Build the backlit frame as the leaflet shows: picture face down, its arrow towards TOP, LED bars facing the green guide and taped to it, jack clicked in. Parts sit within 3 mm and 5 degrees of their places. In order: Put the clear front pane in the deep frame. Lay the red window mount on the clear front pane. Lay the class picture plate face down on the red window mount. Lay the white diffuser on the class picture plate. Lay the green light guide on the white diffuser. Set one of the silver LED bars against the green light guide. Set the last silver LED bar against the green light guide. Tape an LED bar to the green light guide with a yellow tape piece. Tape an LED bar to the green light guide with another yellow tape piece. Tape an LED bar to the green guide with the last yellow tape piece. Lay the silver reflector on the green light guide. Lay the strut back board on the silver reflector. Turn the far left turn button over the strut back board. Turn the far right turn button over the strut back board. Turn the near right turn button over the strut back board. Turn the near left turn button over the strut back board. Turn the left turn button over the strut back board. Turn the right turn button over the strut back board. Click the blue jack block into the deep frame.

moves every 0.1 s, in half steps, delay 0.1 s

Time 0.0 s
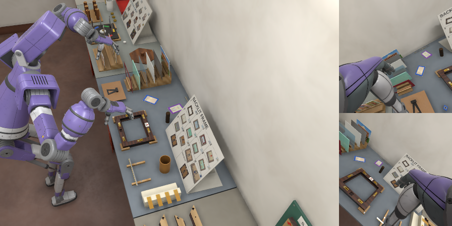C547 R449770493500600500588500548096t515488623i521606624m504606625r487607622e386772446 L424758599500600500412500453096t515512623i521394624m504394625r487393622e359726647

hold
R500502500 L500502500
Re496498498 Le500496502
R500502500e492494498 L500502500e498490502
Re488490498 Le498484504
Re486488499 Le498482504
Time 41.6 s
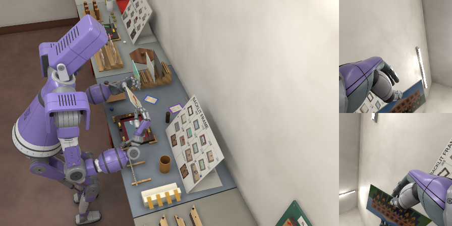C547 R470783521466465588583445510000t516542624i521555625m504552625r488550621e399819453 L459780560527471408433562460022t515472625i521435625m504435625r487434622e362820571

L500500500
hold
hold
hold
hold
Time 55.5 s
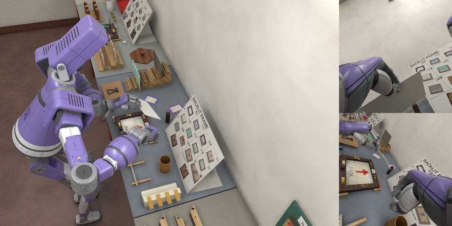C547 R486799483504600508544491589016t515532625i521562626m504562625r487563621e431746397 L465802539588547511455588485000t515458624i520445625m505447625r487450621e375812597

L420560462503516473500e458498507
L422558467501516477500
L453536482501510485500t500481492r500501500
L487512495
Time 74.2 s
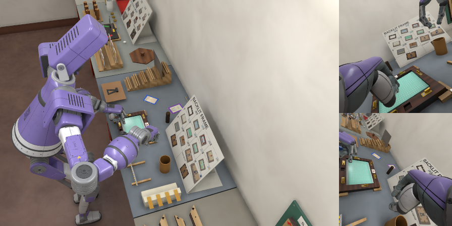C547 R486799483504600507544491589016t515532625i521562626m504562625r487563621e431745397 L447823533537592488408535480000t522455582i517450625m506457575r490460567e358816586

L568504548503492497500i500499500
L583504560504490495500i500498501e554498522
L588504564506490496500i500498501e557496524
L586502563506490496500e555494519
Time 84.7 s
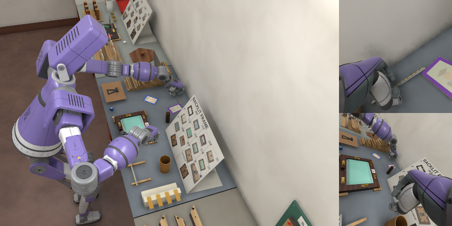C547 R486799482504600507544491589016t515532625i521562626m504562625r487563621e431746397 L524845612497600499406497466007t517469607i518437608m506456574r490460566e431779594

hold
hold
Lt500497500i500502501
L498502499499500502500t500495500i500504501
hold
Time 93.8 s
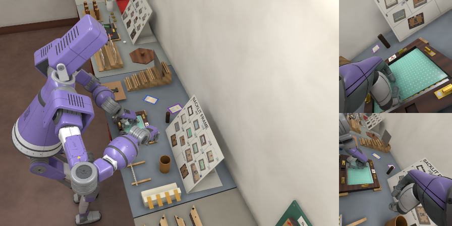C547 R486799483504600507544491589016t515532625i521562626m504562625r487563621e431745397 L456842541498600498407497464004t517467606i518439606m507457574r490460566e394808596

L489510496t501501500
L487510495i500499502
L485510495i499499503
L485512495
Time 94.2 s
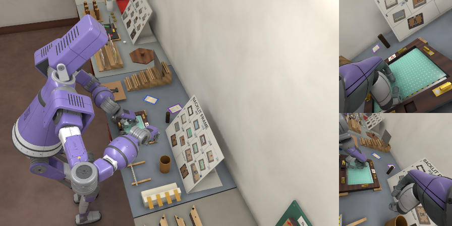C547 R486799482504600507544491589016t515532625i521562626m504562625r487563621e431745397 L455842541498600498407497464006t518468606i518437607m507457574r490460566e394809596

L486510497
L488506498i500501502
L490502499t499500500i500502502e506498502
L494496498e508496503
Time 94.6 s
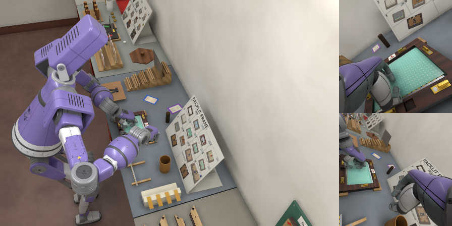C547 R486799482504600507544492589016t515532625i521562626m504562625r487563621e431746397 L453841540497600498407497464006t518468606i518438608m507457574r490460566e394809596

L498486499
L498468499
L498458499i500500499
L500470500i500500498
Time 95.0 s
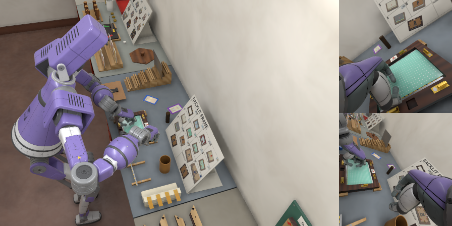C547 R486799483504600508544491589016t515532625i521562626m504562625r487563621e431745397 L453835540497600498407496464005t517468606i518439609m507457574r490460566e396808596

hold
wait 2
Rt500498500i500502500
Rt500489501i499513502m500493494r501495498
Rt500474502i497528502m501482476r502483485
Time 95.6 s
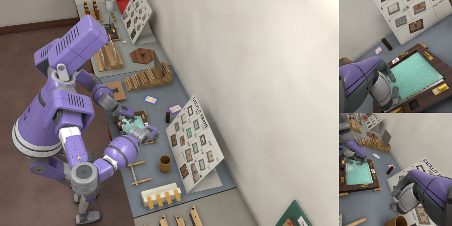C547 R486799483504600507544491589017t515531625i521564626m504562625r487563621e431745397 L453834540496600498407496464005t517468606i518439608m507457574r490460566e397808595

Rt500464500i495536499m501481459r502477466
Rt500467497i495529496m502491459r502483452
Rm501500476r501495463
Ri499506498m500501491r501501484
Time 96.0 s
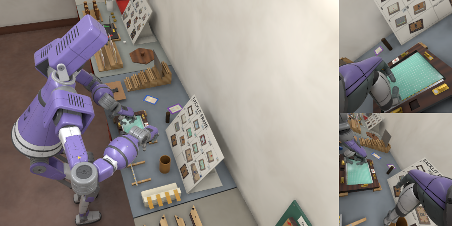C547 R486799483504600507544491589065t515493624i516602625m506543580r490538578e431745397 L453834540496600498407496464005t517468606i518439608m507457574r490460566e397808595

Rm500500497r500500495
Rt501499500r500500497
R497506497500504500500t501505501i500494501 L502496511500508500500
R494518492501508503500t500511502i500489502 L509486530501522498500
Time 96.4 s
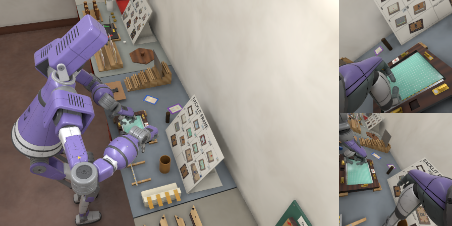C547 R486799482504600507544491589072t515488623i515605624m506543575r490540567e431746397 L453834540496600498406496465005t517468606i518439608m507457574r490460566e396807597

R491526489501512503500t500513501i500488501 L512476551499530496500
R490528486499514502500t500512501i500488495 L514468570499532496500e472442590
R488528485499514502500t500507500i500489490 L514462583499532497500e463430595
R490530486501514503500i500488483 L510458590499532497500e451422593
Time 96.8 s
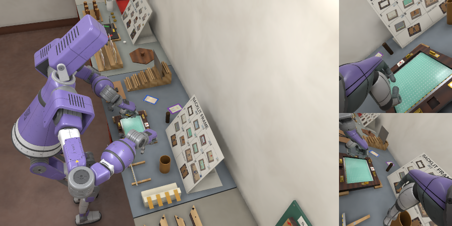C547 R484804480503600508553492585048t515503627i515588623m506543575r490540566e425754396 L456828553499600499401499486005t517468606i518439608m507457574r490460566e391796614

R490530486501514503500t500500497i501490487 L501458585499530496500e443420582
R489530483499514502500t500504493i501490492 L495452583499532496500
R489532483499514502500t501510486i502490498 L488450578497532495500
R491532484499514504500t500511484i501489500 L481448576497532495500
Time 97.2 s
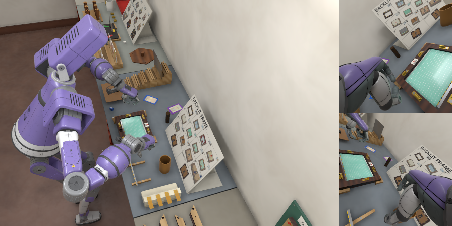C547 R482811476503600508561492579037t516507621i516574608m506543575r490540566e419761395 L456818571501600499401501510005t517468606i518439608m507457574r490460566e377777631

R490532486499514504500t501510488i501493500 L476448572499532496500
R486530485499514502500t501509494i501495500 L472446571499532496500
R486530487499514502500t501510498i500497500 L472444571497530495500
R486528487497512501500t501511499 L474442571498528493500
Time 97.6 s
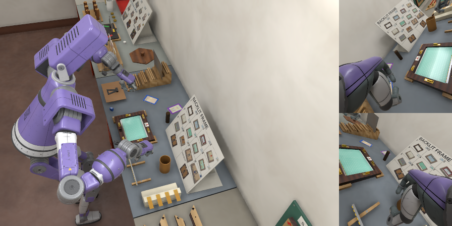C547 R479818473501600508570494572018t517521607i518565608m506543574r490540566e413766396 L451807587505600498406505534005t517468606i518439608m507457574r490460566e361755637

R484530486497514501500t501509500 L481454557500520494500
R484528486497514503500t500498499i501498499m500500499 L491478527501510498500
R483526488497512503500t500497500i501496499m500500497r500500497
R485524489497514501500t500501500i500499500m500501500r500501500
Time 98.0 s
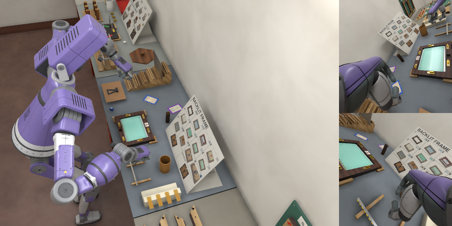C547 R475824470500600506577496564010t517527606i518563607m506543574r490540566e407771397 L447799596508600497411509545005t517468606i518439608m507457574r490460566e354746637

R483524488497514501500t500503501m500500501r500500501
R480524489497514501500t500504500
R482522490497514501500t500501499i500499499r500499500
R486518491497512503500t500502500i500501500
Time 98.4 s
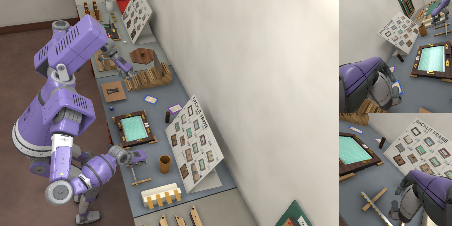C547 R471829468500600504583498556008t517530607i518562608m506543574r490540566e399776399 L447799596508600497411508545005t517468606i518439608m507457574r490460566e354747637

R487516494497512503500t500501500
R487516494497514501500r500501500
R487514494497514501500
R489510494497514501500
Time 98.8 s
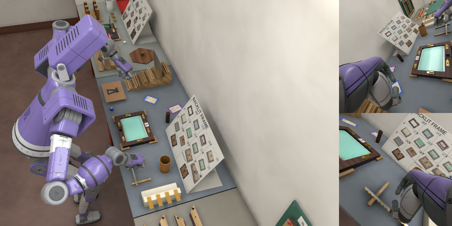C547 R469833466498600502588501547007t517531606i518563608m506543574r490540566e394780401 L447799596508600497411508545005t517468606i518439608m507457574r490460566e354747637

R492510497496514501500
R494508498496514501500
R496506499497512501500
R496506499497512501500
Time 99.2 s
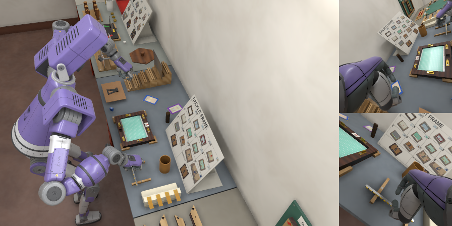C547 R467835465498600500593502537007t517531606i518563608m506543574r490541566e392785404 L447799596508600497411508545005t517468606i518439608m507457574r490460566e354747637

R496504499497510501500
hold
hold
hold
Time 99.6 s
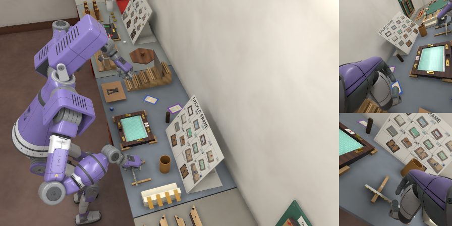C547 R466836465497600499595503532007t517531606i518563608m506543574r490541566e391786405 L447799596508600497411508545005t517468606i518439608m507457574r490460566e354747637

R501516498
R501530496499502502500
R499532497
R498528499500500500500
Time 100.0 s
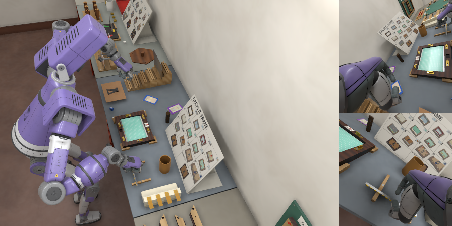C547 R466840465496600499595504531007t517531606i518563608m506543574r490541566e390788406 L447799596508600497411508545005t517468606i518439608m507457574r490460566e354747637

R500516500
hold
hold
Rt500503500i500497500
Rt500505500i500495500
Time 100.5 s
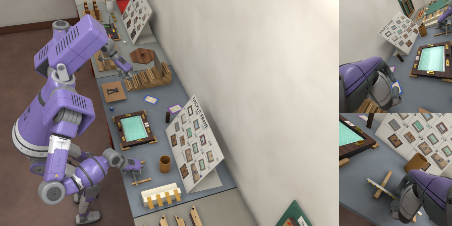C547 R466843464496600499595504532006t517532606i518562608m506543574r490541566e389789407 L447799596508600497411508545005t517468606i518439608m507457574r490460566e354747637

hold
Ri500495500
Ri501495500
Rt500501500i501495500
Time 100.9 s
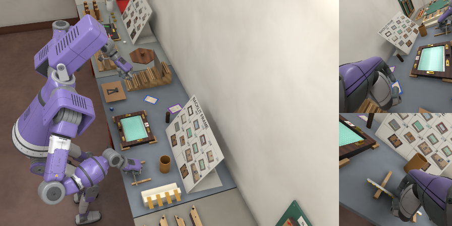C547 R466843465496600499595504532000t517536606i518556608m506543574r490541566e389789407 L447799596508600497411508545005t517468606i518439608m507457574r490460566e354747637

Rt500502500i501495500
Rt500499499i500499499
Rt500501498i500498498m500500498r500500498
Rm500500497r500500497
Rt500503499i500497499m500500497
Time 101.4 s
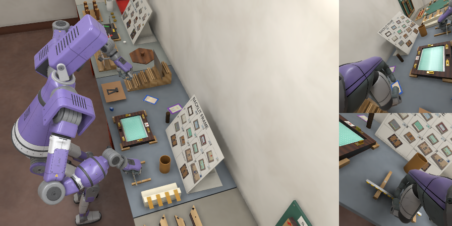C547 R466843464496600499595504532000t517536606i519554607m506543572r490541564e389788407 L447799596508600497411508545005t517468606i518439608m507457574r490460566e354747637

R500498500m500500497r500500497
R500494500m500500497
R500488500t501503499m500500497r500501498
R500478500r500501498
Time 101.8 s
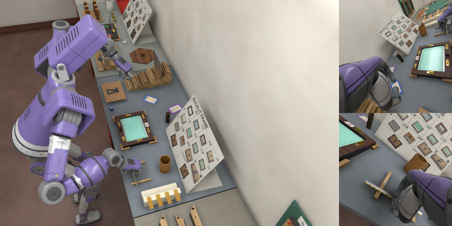C547 R466841465496600499595504532000t517536606i519554608m506544569r490541561e390788406 L447799596508600497411508545005t517468606i518439608m507457574r490460566e354747637

R500460500
R502450501501498503500
R510464508509492511500
R523482518518488521500
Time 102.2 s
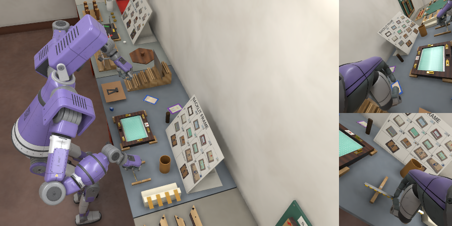C547 R467833465493600501594506534000t517536606i519554608m507543568r490542560e394784403 L447799596508600497411508545005t517468606i518439608m507457574r490460566e354747637

R540490537521486524500e596474484
R550490557521484524500e614484499
R553484573519486524500e615506522
R545478585516488520500e599530544
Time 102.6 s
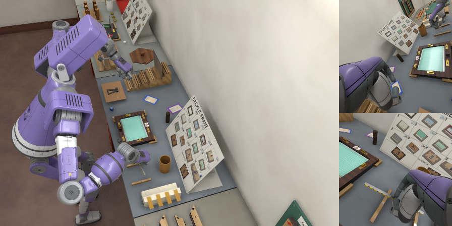C547 R476830477474595514587517546000t517536606i519554608m507543568r490542560e417782403 L448799596508600497411508545005t517468606i518439608m507457574r490460566e354747637

R526474598513490513500
R501478602506496506500
R482486602499502497500
R472494602494506492500
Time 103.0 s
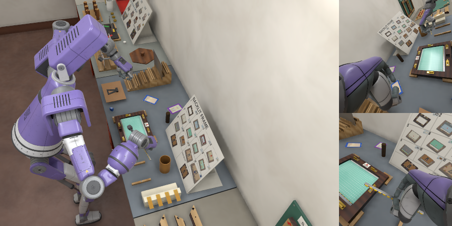C547 R477826499468593517584520550000t517536606i519554608m507543568r490542560e431793417 L447799596507600497411508545005t517468606i518439608m507457574r490460566e354747637

R469506604490508486500
R475514605485510482500
R483520606484512480500
R491526607482514477500
